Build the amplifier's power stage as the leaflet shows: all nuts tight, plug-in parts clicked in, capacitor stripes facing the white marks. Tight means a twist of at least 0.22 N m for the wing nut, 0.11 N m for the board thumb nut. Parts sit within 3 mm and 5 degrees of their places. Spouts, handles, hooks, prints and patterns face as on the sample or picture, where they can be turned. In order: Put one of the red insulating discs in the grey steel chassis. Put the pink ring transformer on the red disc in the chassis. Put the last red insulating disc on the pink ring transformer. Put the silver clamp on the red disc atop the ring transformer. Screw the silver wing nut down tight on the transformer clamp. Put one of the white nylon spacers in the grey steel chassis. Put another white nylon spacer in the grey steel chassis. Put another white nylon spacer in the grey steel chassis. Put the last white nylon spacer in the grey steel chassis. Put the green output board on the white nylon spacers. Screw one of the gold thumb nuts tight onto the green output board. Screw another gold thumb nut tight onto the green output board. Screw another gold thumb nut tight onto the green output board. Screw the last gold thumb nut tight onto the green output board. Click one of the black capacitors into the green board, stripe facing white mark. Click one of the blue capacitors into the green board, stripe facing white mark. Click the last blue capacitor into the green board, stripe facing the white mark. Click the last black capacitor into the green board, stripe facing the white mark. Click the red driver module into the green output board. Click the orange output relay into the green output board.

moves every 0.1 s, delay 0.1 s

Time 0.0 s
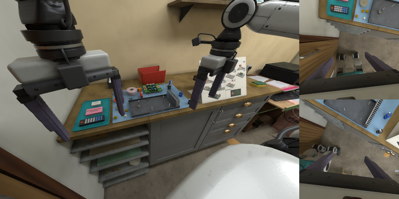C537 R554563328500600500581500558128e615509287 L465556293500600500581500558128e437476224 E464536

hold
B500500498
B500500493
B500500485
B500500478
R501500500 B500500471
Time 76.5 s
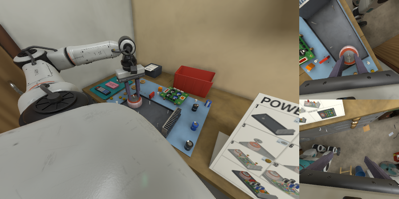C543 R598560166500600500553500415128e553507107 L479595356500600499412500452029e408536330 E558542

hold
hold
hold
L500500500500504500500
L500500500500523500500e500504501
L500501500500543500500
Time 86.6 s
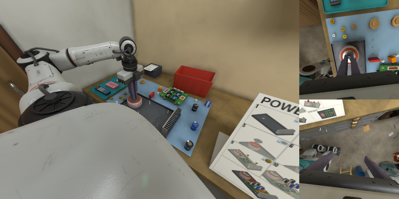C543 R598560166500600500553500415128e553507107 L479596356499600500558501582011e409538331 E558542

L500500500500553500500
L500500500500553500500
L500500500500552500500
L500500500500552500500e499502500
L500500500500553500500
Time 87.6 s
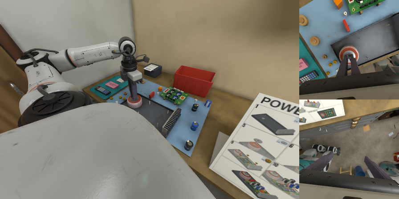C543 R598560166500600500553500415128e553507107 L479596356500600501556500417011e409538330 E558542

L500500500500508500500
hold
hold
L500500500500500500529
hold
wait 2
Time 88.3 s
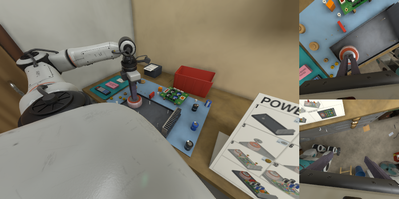C543 R598560166500600500553500415128e553507107 L479596356500600501547500412011e409538330 E558542

hold
hold
L500500500500496500500
L500500500500476500500
L500500500500456500500
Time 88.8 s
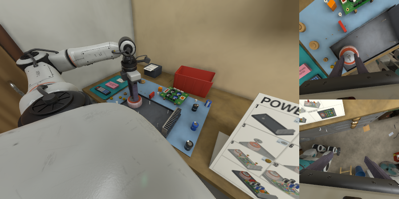C543 R598560166500600500553500415128e553507107 L479596356500600501549500413040e409538330 E558542

L500500500500447500500e500502501
L500500500500445499500
L500500500500445499500
L500500500500445500500
L500500500500445500500e500501501
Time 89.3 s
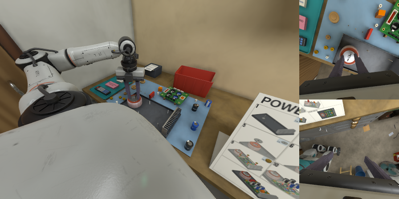C543 R598560166500600500553500415128e553507107 L479596356500600501600500500040e409538330 E558542

L500500500500445500500
L500500500500445500500
L500500500500445500500
L500500500500445499500e500501500
L500500500500445499500
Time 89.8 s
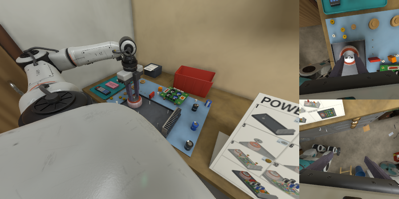C543 R598560166500600500553500415128e553507107 L479596356499600500550500587040e409537330 E558542

L500500500500445500500
L500500499500445500500
L500500500500445500500e500503501
L500500500500445500500
L501500500500445500500
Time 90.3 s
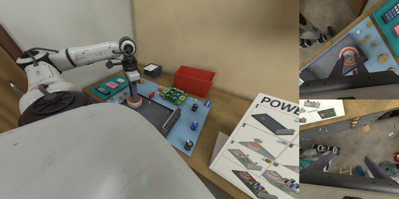C543 R598560166500600500553500415128e553507107 L479596356500600500450500586040e409538330 E558542

L500500499500446500500
L500500500500446500500
L500500500500445500500e498501499
L500500500500445500500
L500500500500445500500
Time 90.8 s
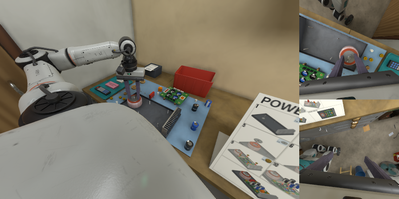C543 R598560166500600500553500415128e553507107 L479596356500600499400500500040e409537330 E558542

L500500500500445500500
L500500500500445500500e500501500
L500500500500445500500
L500500500500445500500
L500500500500445500500
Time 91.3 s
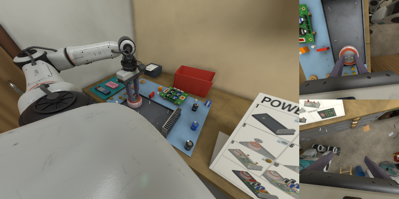C543 R598560166500600500553500415128e553507107 L479596356501600500450500414040e408536330 E558542

L500500500500449500500e501501501
L500500500500468500500
L500500500500489500500
hold
L500500500500500500460
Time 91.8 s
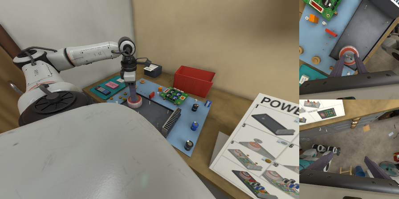C543 R598560166500600500553500415128e553507107 L479596356501600500507500400040e408537330 E558542

hold
hold
hold
hold
hold
L500500500500504500500
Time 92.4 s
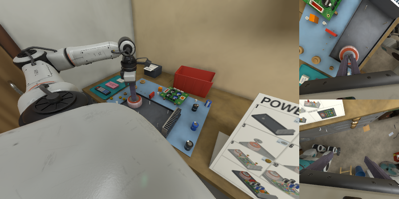C543 R598560166500600500553500415128e553507107 L479596356501600500508500400011e408537330 E558542

L500500500500523500500
L500500500500543501500
L500500500500551501500
L500500500500553500500e501503501
L500500500500553500500
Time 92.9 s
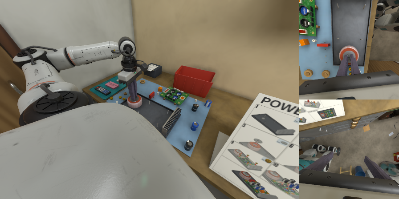C543 R598560166500600500553500415128e553507107 L479596356501600500447500415011e408536330 E558542

L500500500500553500500
L500500500500553500500
L500500500500554500500e500503501
L500500500500554500500
L500500500500553500500
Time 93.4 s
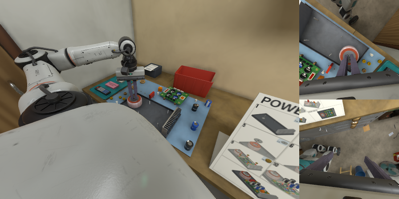C543 R598560166500600500553500415128e553507107 L479596356500600499400500491011e409537330 E558542

L500500500500553500500
L500500500500553500500
L500500500500553500500e500503501
L500500500500554500500
L500500500500554500500
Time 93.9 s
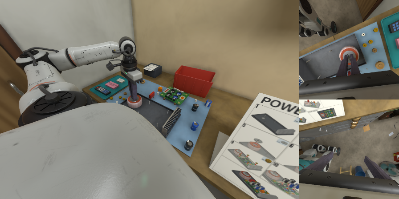C543 R598560166500600500553500415128e553507107 L479596356500600499448500585011e409537330 E558542

L500500500500553500500
L500500500500553500500e499502500
L500500500500553500500
L500500500500554500500
L500500500500552500500
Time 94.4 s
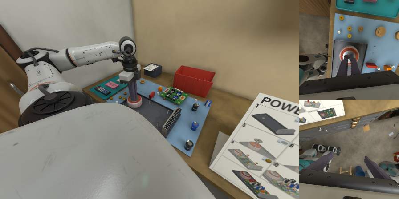C543 R598560166500600500553500415128e553507107 L479596356499600500545500589011e409537330 E558542

L500500500500542500500e499502500
L500500500500530500500
L500500500500519500500
L500500500500511500500
L500500500500505500500
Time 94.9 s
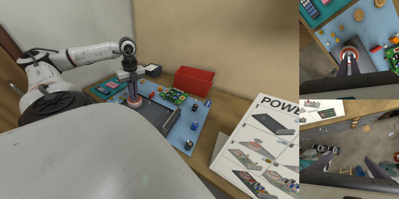C543 R598560166500600500553500415128e553507107 L479596356499600500588500547011e409538330 E558542

hold
hold
L500500500500518500500
L500500500500536500500
L500500500500543500500e499502500
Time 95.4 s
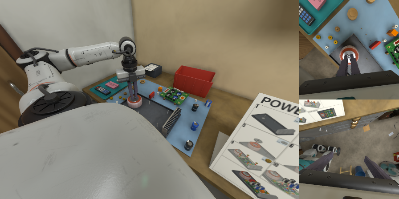C543 R598560166500600500553500415128e553507107 L479596356500600500596500527011e409538330 E558542

L500500500500543500500
L500500500500543500500
L500500500500542500500
L500500500500536500500
L500500500500529500500e500503501
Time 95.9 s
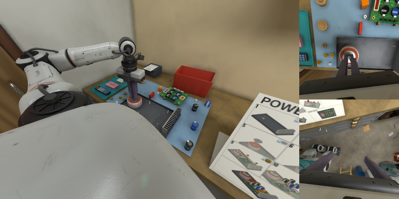C543 R598560166500600500553500415128e553507107 L479596356500600501590500456011e409538330 E558542

L500500500500519500500
L500500500500511500500
L500500500500505500500
hold
hold
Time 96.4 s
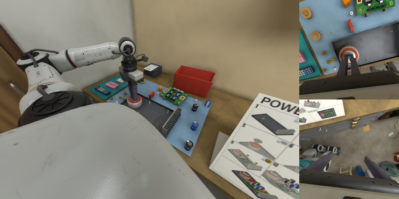C543 R598560166500600500553500415128e553507107 L479596356500600501571500429011e409538330 E558542

L500500500500500500529
hold
hold
hold
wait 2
L500500500500488500500
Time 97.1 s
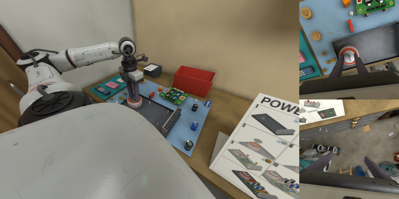C543 R598560166500600500553500415128e553507107 L479596356500600501571500429040e409538330 E558542

L500500500500467500500
L500500500500453500500
L500500500500449500500e499500500
L500500500500448500500
L500500500500448500500
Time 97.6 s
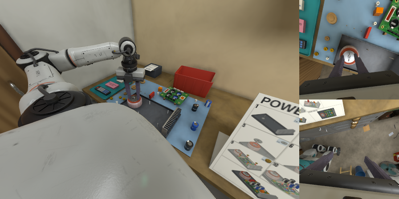C543 R598560166500600500553500415128e553507107 L479596356500600501600500494040e409538330 E558542

L500500500500448500500e499500500
L500500500500448500500
L500500500500448500500
L500500500500448500500e499501500
L500500500500448499500
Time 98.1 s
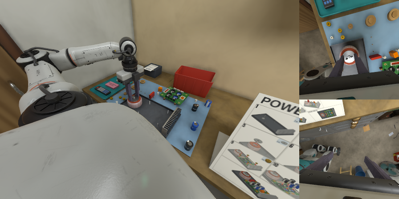C543 R598560166500600500553500415128e553507107 L479596356499600500568501574040e409537330 E558542

L500500500500448500500
L500500499500448500500
L501499500500448500500e500502501
L500500500500448500500
L500500500500448500500
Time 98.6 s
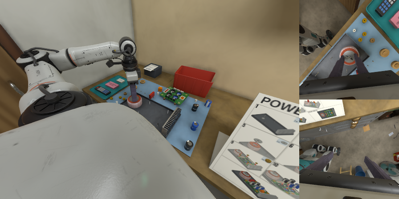C543 R598560166500600500553500415128e553507107 L479596356500600499466501594040e409537330 E558542

L500500499500448500500
L500500500501448500500e498502499
L500500500500460500500
L500500500500481500500
hold
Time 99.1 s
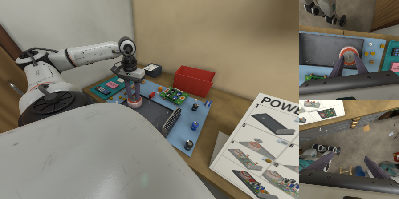C543 R598560166500600500553500415128e553507107 L479596356500600499407500536040e409537330 E558542

hold
L500500500500500500460
hold
hold
hold
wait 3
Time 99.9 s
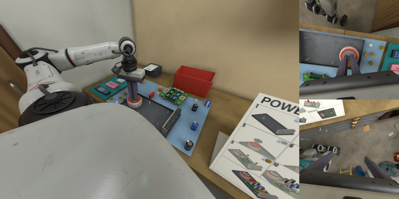C543 R598560166500600500553500415128e553507107 L479596356500600500406500535012e409537330 E558542

hold
L500500501500510500500
L500500501500528500500
L500500500500540500500
L500500500500543500500
L500500500500543500500
